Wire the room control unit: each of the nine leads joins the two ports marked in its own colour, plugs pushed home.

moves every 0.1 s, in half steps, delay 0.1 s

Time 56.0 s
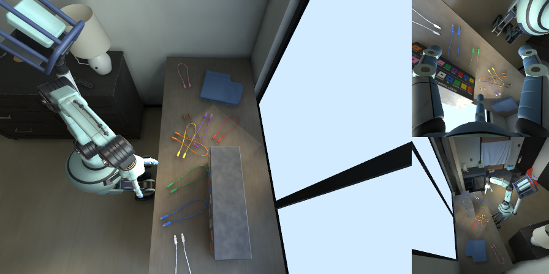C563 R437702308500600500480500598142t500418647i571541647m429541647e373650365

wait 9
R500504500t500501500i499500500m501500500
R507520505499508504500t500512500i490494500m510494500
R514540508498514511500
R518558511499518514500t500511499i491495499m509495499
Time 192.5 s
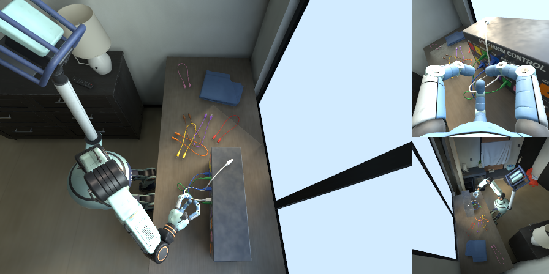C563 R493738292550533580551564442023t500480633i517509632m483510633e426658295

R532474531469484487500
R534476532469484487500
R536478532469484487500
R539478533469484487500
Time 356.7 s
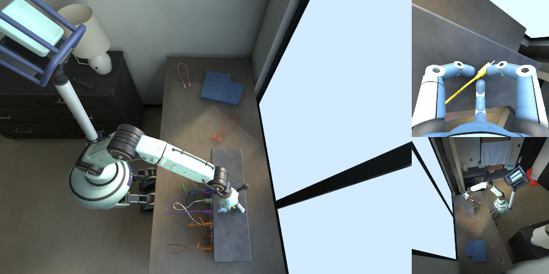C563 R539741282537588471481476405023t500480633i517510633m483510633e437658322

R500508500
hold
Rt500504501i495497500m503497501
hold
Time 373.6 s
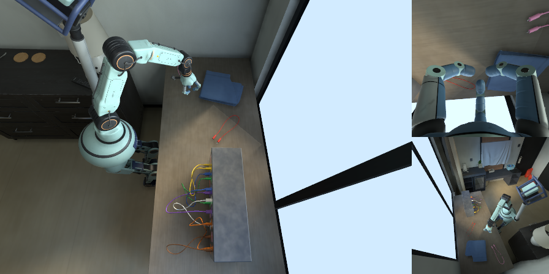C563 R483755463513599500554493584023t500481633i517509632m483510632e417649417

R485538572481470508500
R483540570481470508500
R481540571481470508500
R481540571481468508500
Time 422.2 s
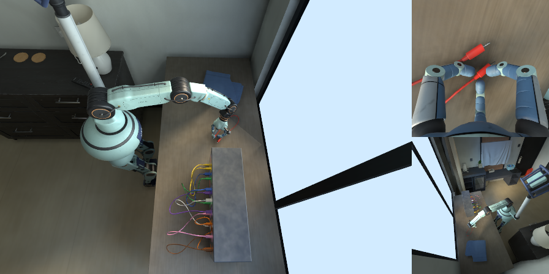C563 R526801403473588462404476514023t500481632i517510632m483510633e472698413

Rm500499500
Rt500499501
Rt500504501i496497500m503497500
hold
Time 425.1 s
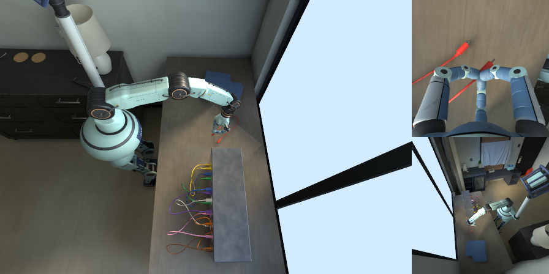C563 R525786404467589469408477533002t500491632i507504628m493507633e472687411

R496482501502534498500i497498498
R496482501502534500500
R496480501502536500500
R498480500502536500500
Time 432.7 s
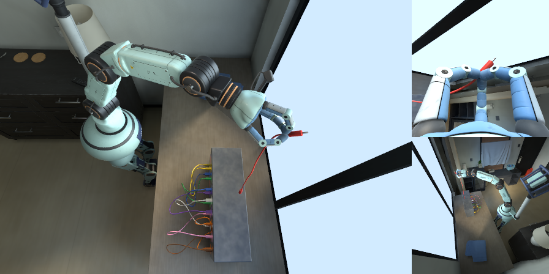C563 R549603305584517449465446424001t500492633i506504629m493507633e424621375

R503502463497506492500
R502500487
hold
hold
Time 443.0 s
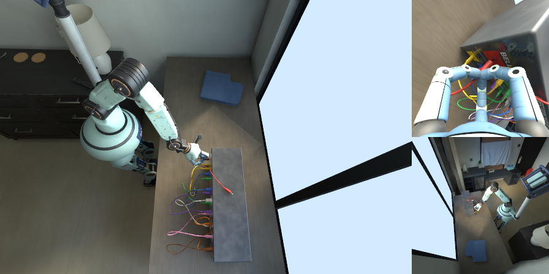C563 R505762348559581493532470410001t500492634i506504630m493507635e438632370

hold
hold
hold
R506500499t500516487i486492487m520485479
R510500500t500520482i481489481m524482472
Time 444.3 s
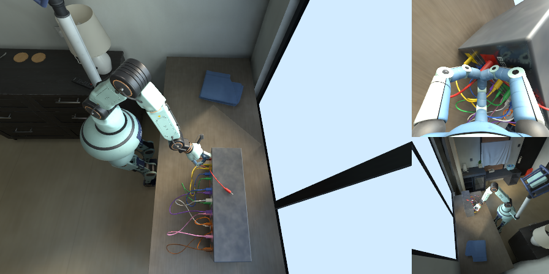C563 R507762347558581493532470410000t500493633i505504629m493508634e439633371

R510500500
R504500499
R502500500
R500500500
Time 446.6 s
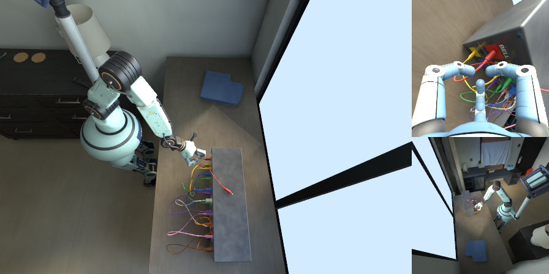C563 R497753349559581493531470410023t500480632i517510632m483510633e427623375

R529416503494520501500
R550422474492528499500
R559440446492530499500
R560458430494528501500
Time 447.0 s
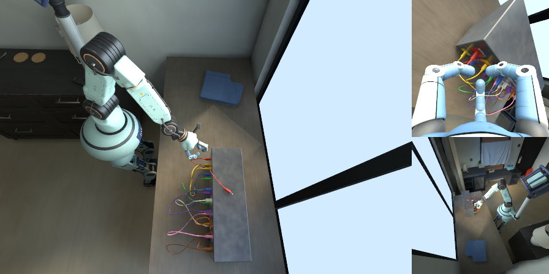C563 R503737348557580482518466408023t500480632i517510632m483510633e420618382

R560470416496526501500
R556478408498526500500
R553484403502524500500
R551488403504522499500
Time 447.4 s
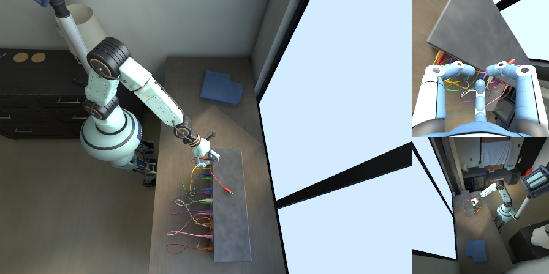C563 R515730332552580469500464407023t500480632i517510632m483510633e425622378

R546492410504520499500
R538496420506518499500
R529508438506512499500
R522522455506508497500
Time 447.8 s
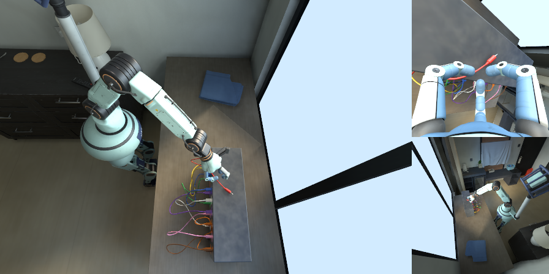C563 R525728312547582466486469406023t500480632i517510632m483510633e434629370

R514530475
R508526490
R504514499
hold
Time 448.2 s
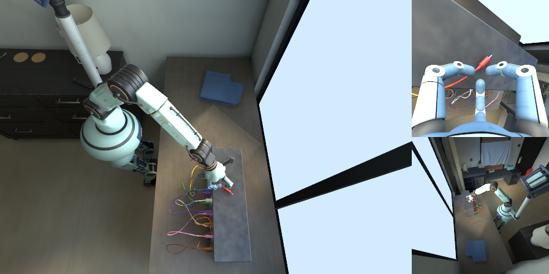C563 R528734306546582466482471406023t500480632i517510632m483510633e439634365

hold
R508518486500498500500
R518532476500496500500
R520534478500496500500
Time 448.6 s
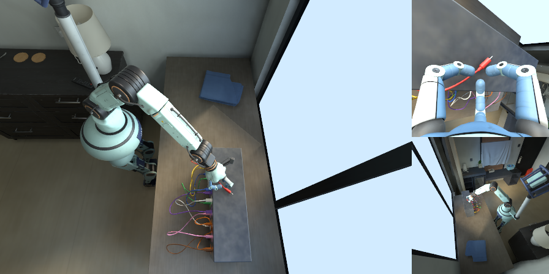C563 R529736305547582466483471406023t500480632i517510632m483510633e440636364

R514524487
R505514495
R500510498
R500512498
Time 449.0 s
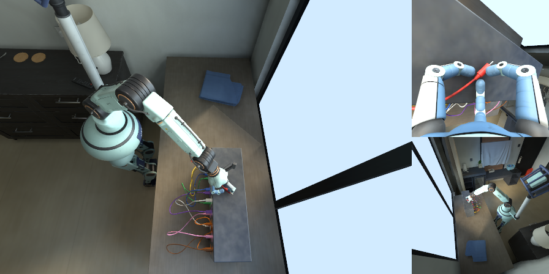C563 R532740302547582467484471405023t500481632i517510632m483510633e443640361

Rt500499501
Rt500504501i496498500m504497500
hold
R502512498t500504501i496498500
Rt500505500i496497500m504497500
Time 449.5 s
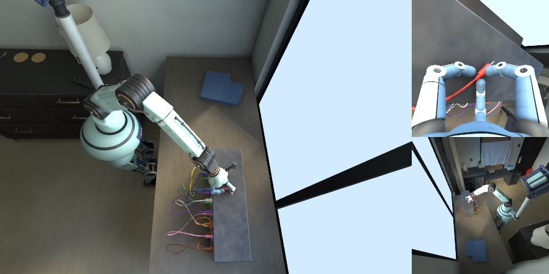C563 R532741303547582468484472405018t500483633i515508633m486509633e443640361

Ri496497500m504497500
Rt500505500i496497500m504497500
Rt500505500i500501500m500500499
Rt500505500
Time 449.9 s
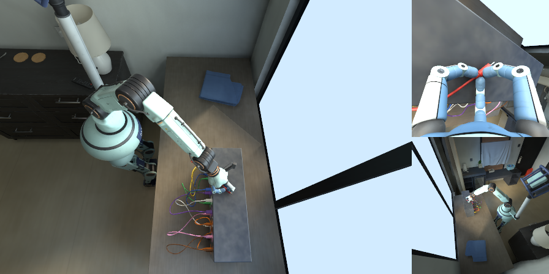C563 R532741302547582468484472405010t500487633i512506632m489506633e443640361

Rt500502498i496498498m504498497
Rt500502497i494496497m506496497
R499506496
R500500498i495497498
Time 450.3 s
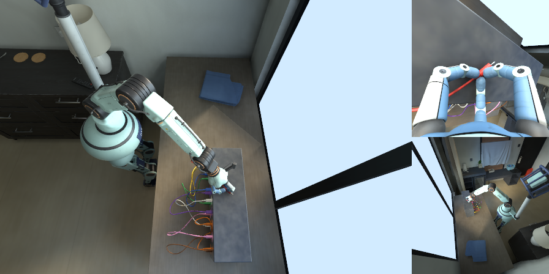C563 R532741302547582467484471406008t500489632i511507631m490506632e443640361

R502494500
R502486500
R500480500t500503498m505497496
R498480498t500504498i498499500m506496496
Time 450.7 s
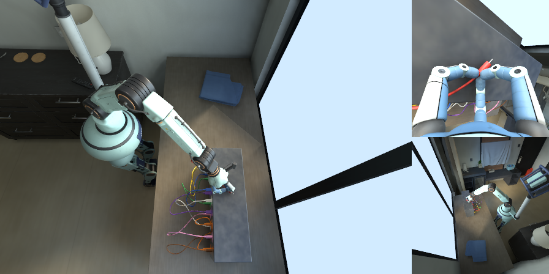C563 R532740302547582467484471406004t500488632i507504629m491506632e443640361

R500480498t500505497i497499499m506495495
R502482500t500506497i497498499m507495495
R500488500
hold
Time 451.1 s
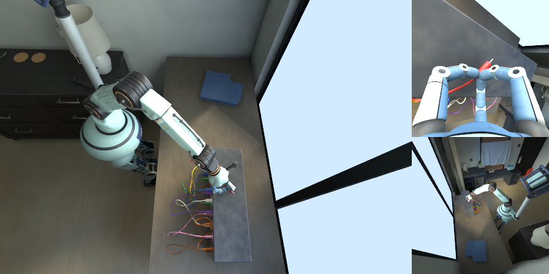C563 R532735302547582467484471406002t500489632i506503629m492506633e441638362

Ri497499498m508494494
hold
hold
hold
R474494513492492501500t500507496i496498498m509493493
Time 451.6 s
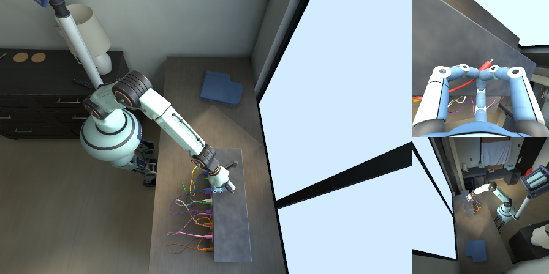C563 R532735302547582467484471406002t500490632i505503629m492506633e441638362

R444488527486484503500
R422486539482480501500
R412494543480476502500i495498497m510493492
R418504542480476502500t500508495i495497497m510492492
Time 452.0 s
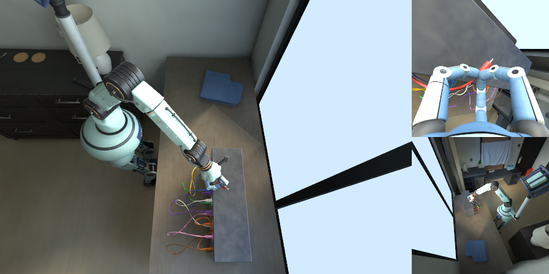C563 R522733307550579465494463407001t500490633i505503629m492507633e434630367

R428512538480480504500t500508494i494496495m512491490
R434520537480480504500t500509494
R437532542480476504500t500508494i495497496m511492491
R445546545480470504500t500507495i495497497m510492492
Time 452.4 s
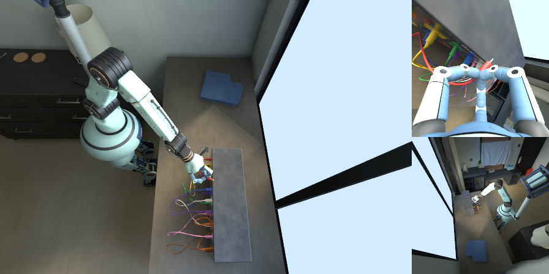C563 R504736316556573461511447416001t500490633i505503629m492506633e424622372

R461560540484468503500
R478574533488468502500
R490588524492472501500
R495598517496478501500
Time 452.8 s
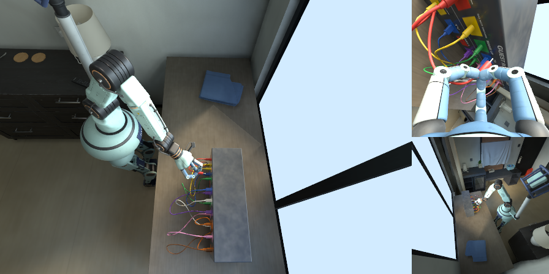C563 R497750325563570467531438428001t500490633i505503630m492506634e432629367

R497602507
R500602498500496498500
R504596491t500508495m511492491
R507582484500500500500t500509494i493496495m512491490
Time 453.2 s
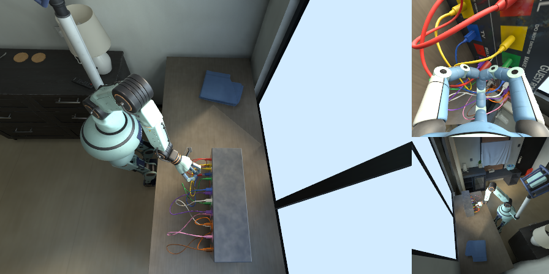C563 R497772326566570471536437431001t500490633i505503630m492506634e446646356

R510566480t500508495i494497496m511492491
R510550478
R510532480i495497497
R509518484
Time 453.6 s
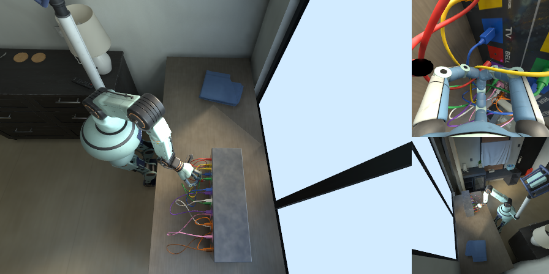C563 R499784322566570471536437431001t500490633i505503630m492506634e450655351

R504508491
hold
hold
hold
hold
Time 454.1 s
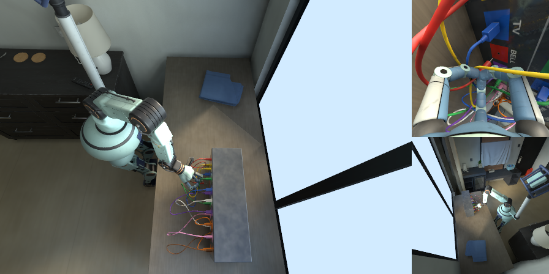C563 R500787320566570471536437431001t500490633i505503630m492507634e451658350

R514502499499504496500
R526502497499506494500
R524500498
R516500499500500498500
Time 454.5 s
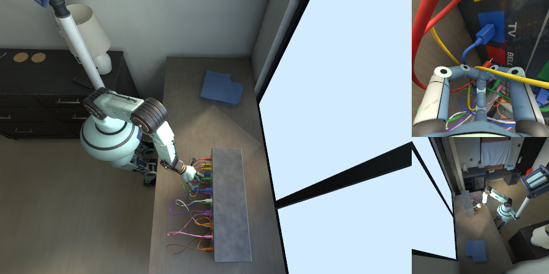C563 R503787319567568469533436430001t500490633i505503630m492507634e452659351

R510500500
R510500500
R510500500
R510502500
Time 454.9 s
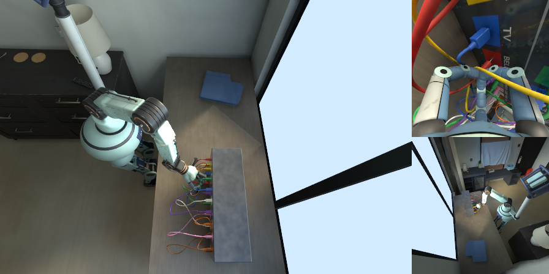C563 R506786319567568469533436430001t500490633i505503630m492506634e453659352

R510502500i494497496
Rt500509494i493496495m512491490
R508500499t500510493i492495494m514490489
Ri491495493m514490487
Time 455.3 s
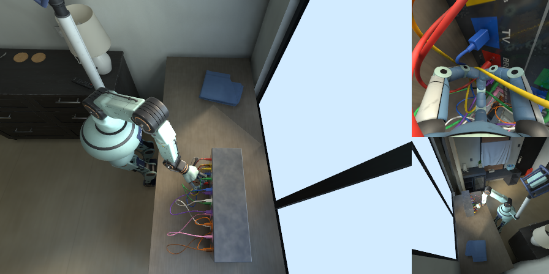C563 R506787319567568469533436430001t500490633i505503630m492506634e453660352

Rt500511492
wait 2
R510500500t500515488i486492487m520487480
R514500499t500519484i481489481m525484473
R516502499t500520483i481489480m525484472
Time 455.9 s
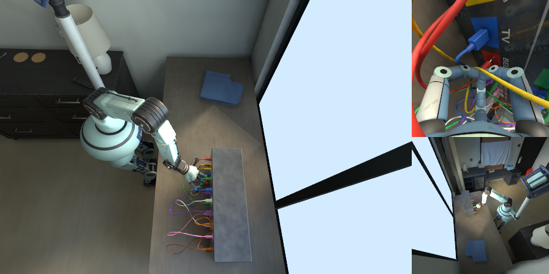C563 R507786319567568469533436430001t500490633i505503630m492506634e453660352

R516500499
R518500501
R520500500
R524500498
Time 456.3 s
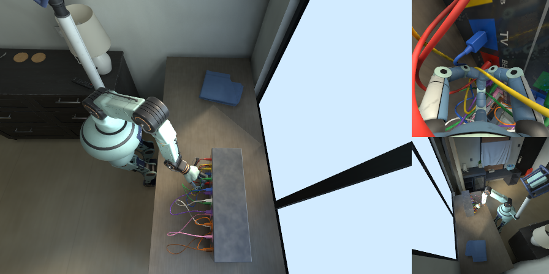C563 R507787320567568469533436430000t500490633i504502629m492506634e453660352

R526500497
Ri482489481
R516500499
R510500500
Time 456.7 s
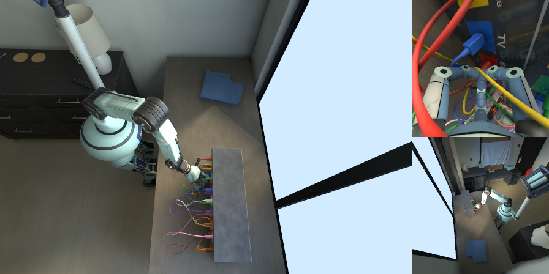C563 R509787320567568469533436430000t500490633i503502629m492507634e454660353

R504500499
R502500500
R500500500
hold
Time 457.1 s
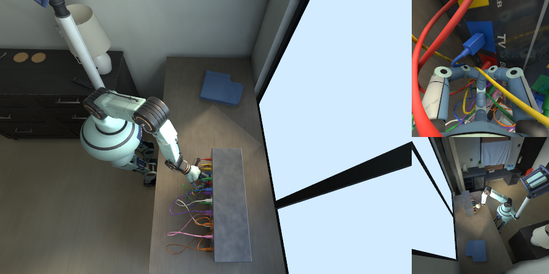C563 R509786320567568469533436430000t500491633i504502629m492507634e454660353

hold
R498500500t500517485i484490483m523485475
R496500499t500507492i495496493m512491487
R494500499t500495498i508504501m497500496
Rt500490500i513507503m491503498
R494500501t500489501m491503500
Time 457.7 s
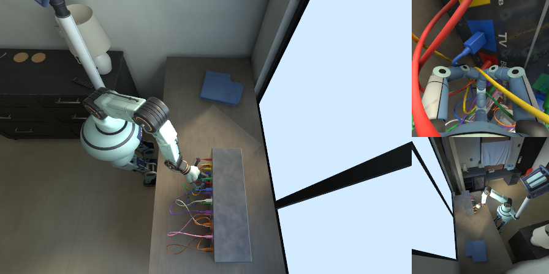C563 R508787319567568469533436430003t500489631i507503629m492506632e454660352

R494500501t500490502m492503502
R492500499t500493501m497502501
R488498500
R482496503t500498501
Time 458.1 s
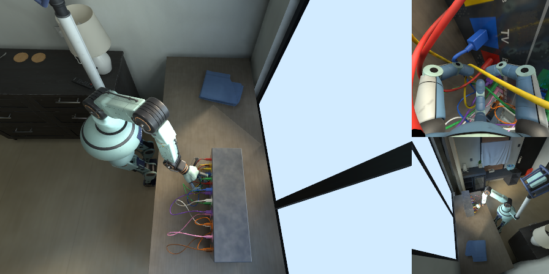C563 R506786319567567469532436431025t500477632i517509632m483510633e453659352

R476494502t500493500i506504500m494503500
R460490503t500488500i509506501m491505500
R446482506t500488499
R440460507t500493499i505503500
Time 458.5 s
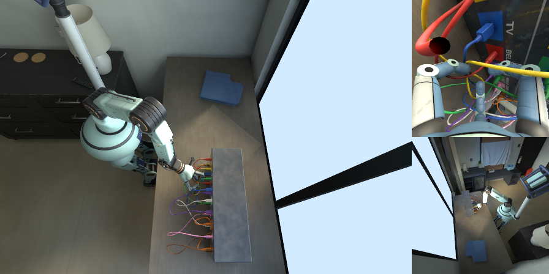C563 R498784320567567469532436431042t500467633i524514633m477514633e450656350

R444440504t500499500
R456424502t500503501
R465414500t500505501
R472408501
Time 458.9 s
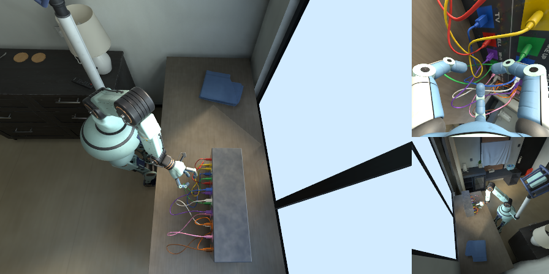C563 R488771321567567469532436431046t500467633i526515632m475515633e442645351

R473408499t500503500
R475416498
R480426500
R484440501
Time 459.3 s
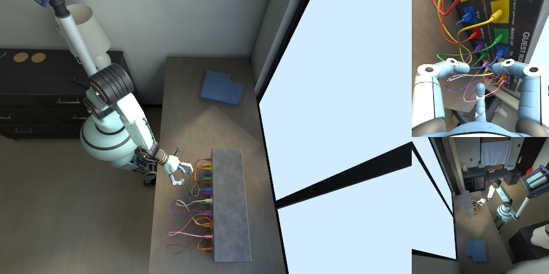C563 R482750321567567469532436431043t500470633i526515632m475515633e424625362

R486450499
R489462498
R494474499
R498486500
